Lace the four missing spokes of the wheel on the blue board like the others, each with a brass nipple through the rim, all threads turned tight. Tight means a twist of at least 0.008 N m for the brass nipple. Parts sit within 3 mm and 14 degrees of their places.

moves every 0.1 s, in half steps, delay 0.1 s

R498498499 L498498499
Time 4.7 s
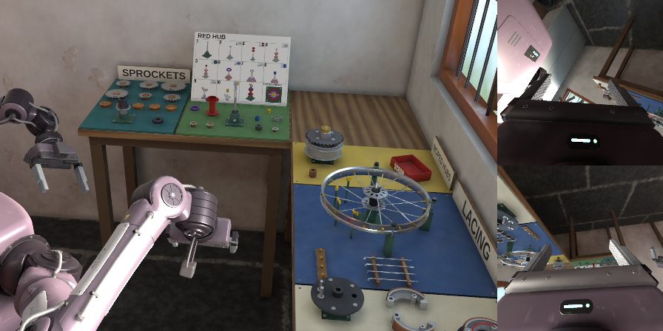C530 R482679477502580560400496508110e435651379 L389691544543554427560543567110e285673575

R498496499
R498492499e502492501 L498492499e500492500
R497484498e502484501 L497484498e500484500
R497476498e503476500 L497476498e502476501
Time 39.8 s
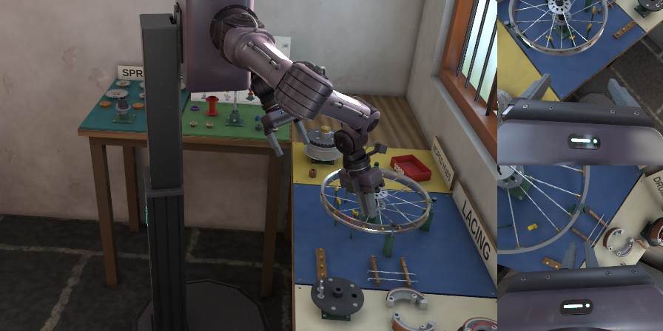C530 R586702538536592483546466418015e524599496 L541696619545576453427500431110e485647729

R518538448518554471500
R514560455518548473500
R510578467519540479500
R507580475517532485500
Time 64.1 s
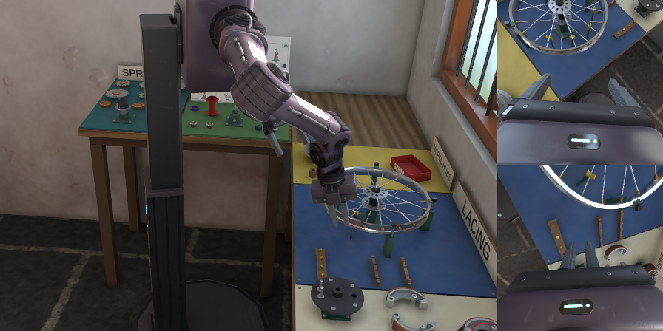C530 R565707537531595497590470469017e501595491 L541696619545576453427500431110e485647729

R480510470530566480500e453480499
R480510470530564480500e476474502
R480512470530564480500e499472502
R482512468530564480500e516480502
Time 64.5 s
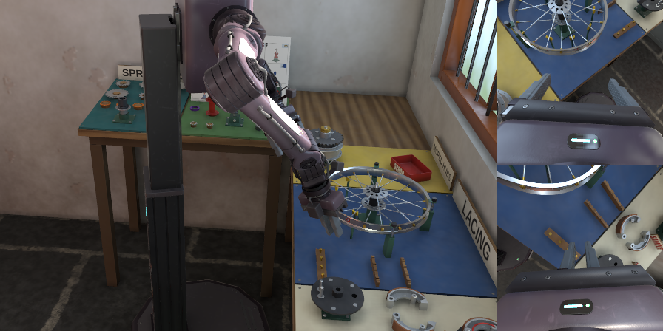C530 R560710529546589499552473419017e495590491 L541696619545576453428500431110e485647729

R482516471530564480500e534490501
R482522471532560482500e544504501
R484534472533554483500e558522504
R488544476532546484500e564538506
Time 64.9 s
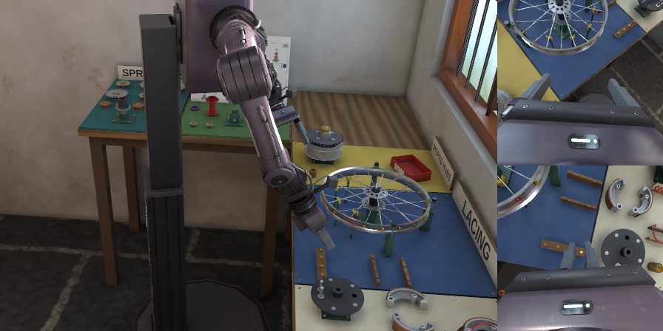C530 R557715522555583497512488401017e504590492 L541696619545576453428500431110e485647729

R495548486521528489500
R505544496508512493500
R504532501
R499518502
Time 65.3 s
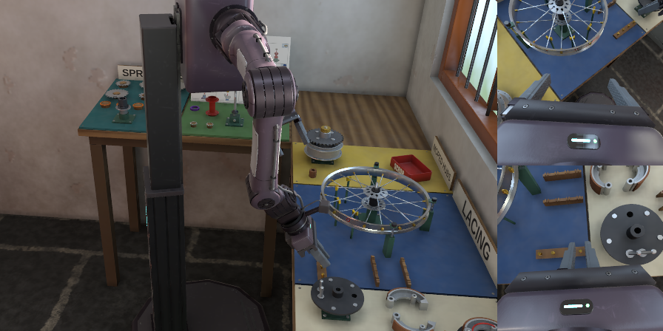C530 R557725520560580497494501400017e513600493 L541696619545576453427500431110e485647729

R496512502
R496510502
R499508502
R500506500
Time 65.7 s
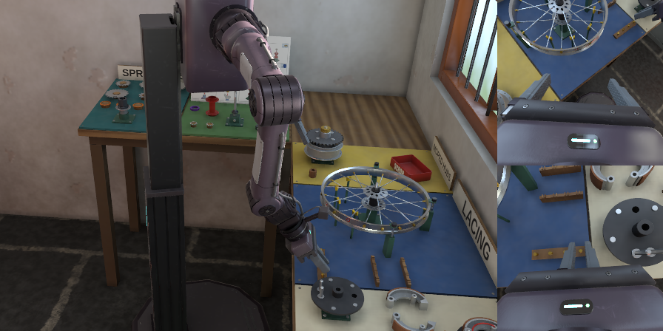C530 R556728520560580496494500400017e515602494 L541696619545576453427500431110e485647729

hold
hold
R498498503
hold
hold
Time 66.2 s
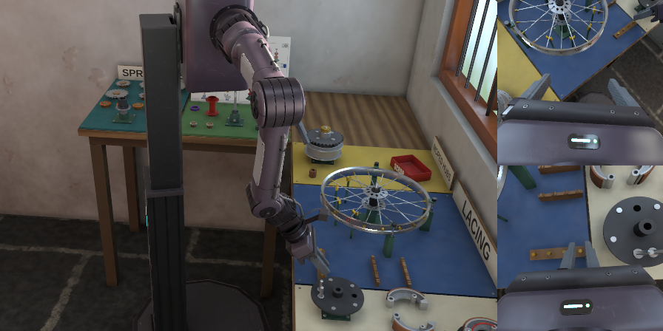C530 R557729520560580496494500400017e516603494 L541696619545576453428500431110e485647729

hold
hold
R498498503
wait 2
R499498502
hold
R499502502
R497504500
